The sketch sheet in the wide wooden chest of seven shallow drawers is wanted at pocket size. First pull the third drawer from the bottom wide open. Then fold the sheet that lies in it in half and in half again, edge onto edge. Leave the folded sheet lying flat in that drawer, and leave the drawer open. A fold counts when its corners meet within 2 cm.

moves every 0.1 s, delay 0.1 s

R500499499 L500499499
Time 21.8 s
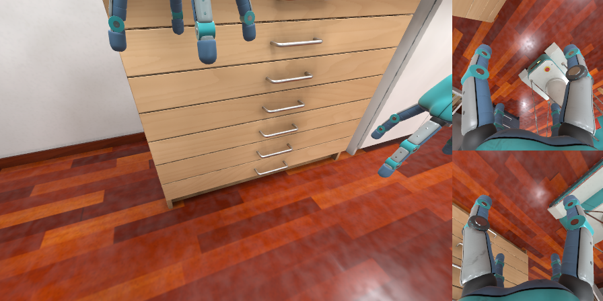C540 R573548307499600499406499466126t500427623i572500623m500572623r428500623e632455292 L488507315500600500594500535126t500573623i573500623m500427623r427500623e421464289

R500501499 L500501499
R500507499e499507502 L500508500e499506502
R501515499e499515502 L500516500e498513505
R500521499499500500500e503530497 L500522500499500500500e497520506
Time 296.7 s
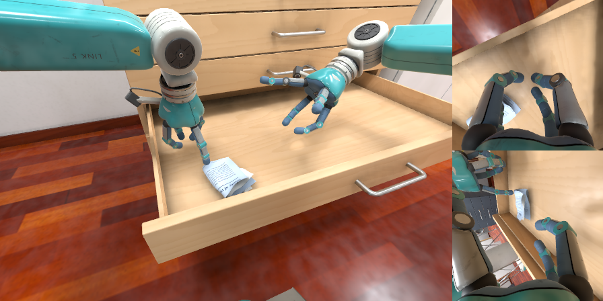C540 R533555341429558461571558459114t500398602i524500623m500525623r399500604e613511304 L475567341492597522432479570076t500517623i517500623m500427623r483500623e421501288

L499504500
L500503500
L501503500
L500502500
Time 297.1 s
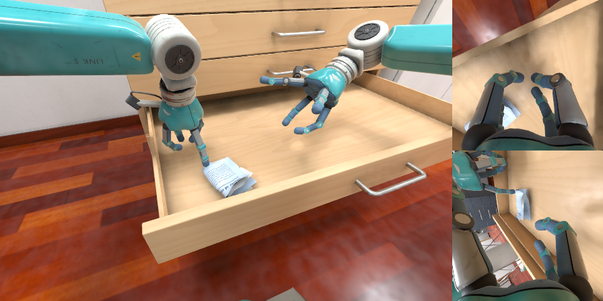C540 R533555341429558461571558459114t500398602i524500623m500525623r399500604e613511304 L475569341492597522432479570076t500517623i517500623m500427623r483500623e422502287

L500502500
L500503499
L500503499
L500503500
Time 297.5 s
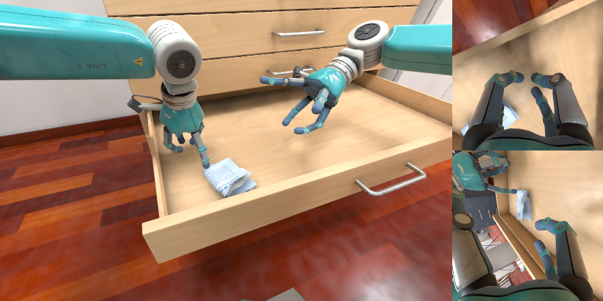C540 R533555341429558461571558459114t500398602i524500623m500525623r399500604e613511304 L475571341493597522432479570076t500517623i517500623m500427623r483500623e422503287

L500503500
L500502499
hold
L500499500
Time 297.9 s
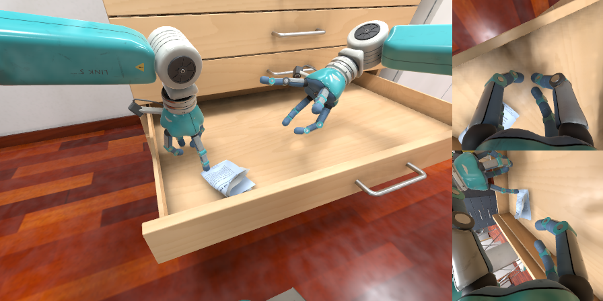C540 R533555341429558461571558459114t500398602i524500623m500525623r399500604e613511304 L475572341492597522432479570076t500517623i517500623m500427623r483500623e423504287

L500499500
hold
hold
L500499500
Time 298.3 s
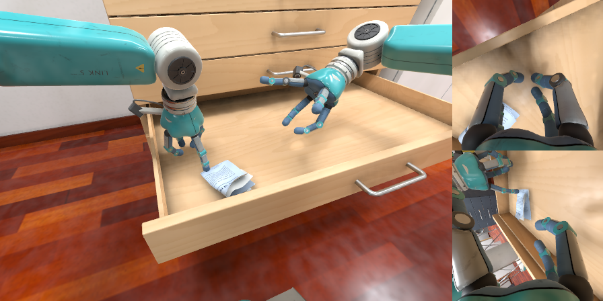C540 R533555341429558461571558459114t500398602i524500623m500525623r399500604e613511304 L475572341493597522432479570076t500517623i517500623m500427623r483500623e423504287

L500500500
L500501500
hold
hold
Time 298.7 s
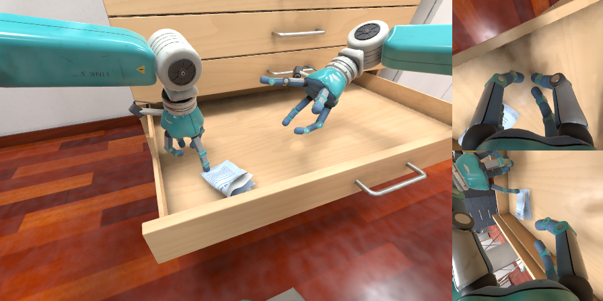C540 R533555341429558461571558459114t500398602i524500623m500525623r399500604e613511304 L475573341493597522432479570077t500517623i517500623m500427623r483500623e423504287

L500499499
hold
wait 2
L500499500
L500500500
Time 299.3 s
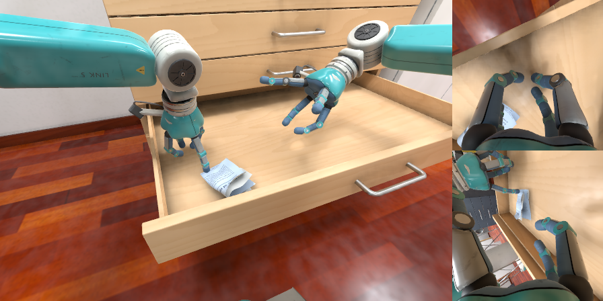C540 R533555341429558461571558459114t500398602i524500623m500525623r399500604e613511304 L475573341493597522432479570077t500517623i517500623m500427623r483500623e423504287

hold
L500500500
hold
hold
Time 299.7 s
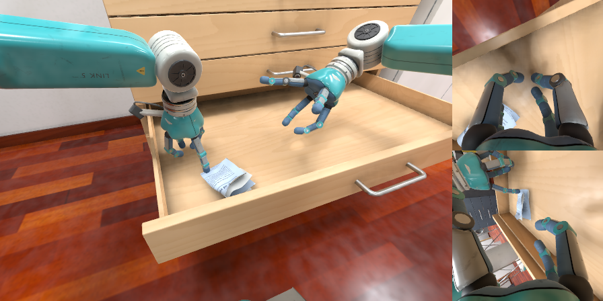C540 R533555341429558461571558459114t500398602i524500623m500525623r399500604e613511304 L475574341493597522432479570077t500517623i517500623m500426623r483500623e423504287

hold
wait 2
Rt500520517i499500500m500510501r505500505
Rt500524518r512500511
Rt500523516m500510500
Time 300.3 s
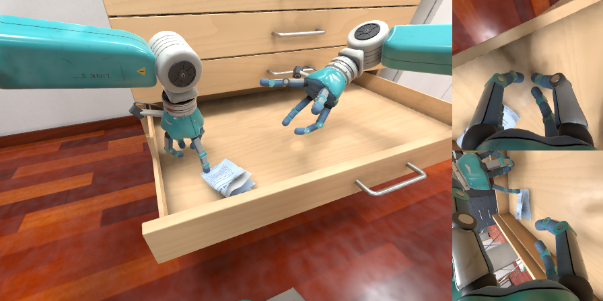C540 R533555341429558461571558459109t500406611i524500623m500529623r401500606e613511304 L475574341493597522432479570077t500517623i517500623m500426623r483500623e423504287

Rt500516509m500510500r512500510
Rt500513505m500509499r513500509
Rt500510503r513500508
Rt500507502m500504500r514500508
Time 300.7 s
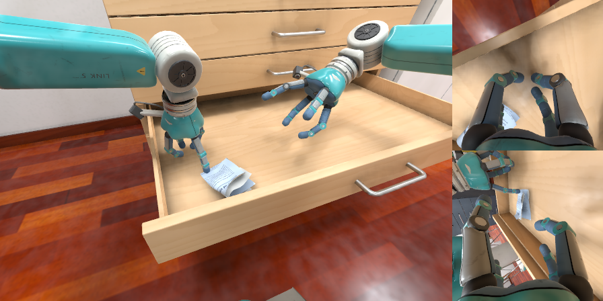C540 R533555341429558461571558459096t500431624i524500623m500541623r418500619e613511304 L475574341493597522432479570077t500517623i517500623m500426623r483500623e423504287

Rt500508501r514500507
Rt500509501r515500506
Rt500508500r515500505
Rt500509500r515500505
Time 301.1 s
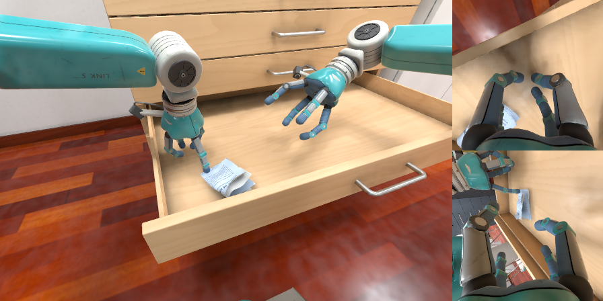C540 R533555341429558461571558459089t500441625i524500623m500543623r435500627e613511304 L475574341493597522432479570077t500517623i517500623m500426623r483500623e423504287

Rt500509499r515500503
R499499499500499500500t500510499r515500503
R496500497502496502500t500509498r516500502
R491503494505493504500r516500501
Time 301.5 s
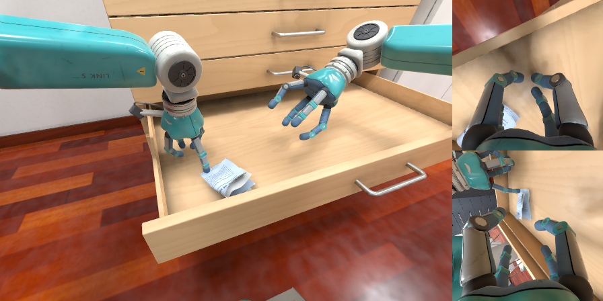C540 R532555341429558459571559461077t500452624i524500623m500543623r452500631e612512305 L475574341493597522432479570077t500517623i517500623m500426623r483500623e423504287

R487505492507491507500r516500500
R484506490508489509500r516500499
R483506489508487509500r515500498
R483506489508487509500r515500497
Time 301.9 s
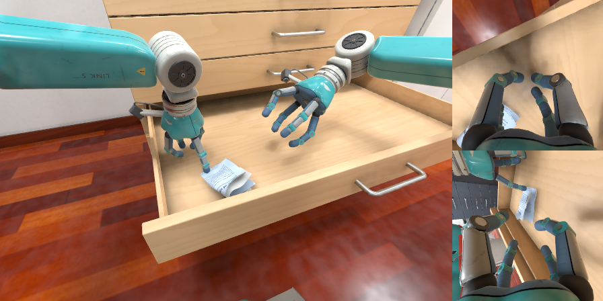C540 R525558337430555454568571480074t500455623i524500623m500543623r470500631e607517305 L475574341493597522432479570077t500517623i517500623m500426623r483500623e423504287

R483506489508487509500r515500497
R483506489509487509500r515500496 L500500499
R483506489509487508500r514500495
R484507489508487508500
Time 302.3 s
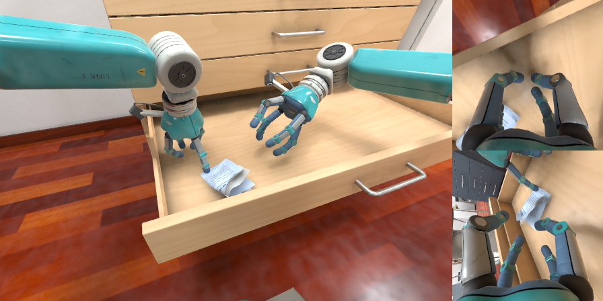C540 R518562332433552447560580503074t500455623i524500623m500543623r488500627e601522306 L475574341493597522432479570077t500517623i517500623m500426623r483500623e423504286

R483506490508488509500r507500496
R483506490508489508500r505500497 L500500500
R484507490505492505500r504500497
R486507492
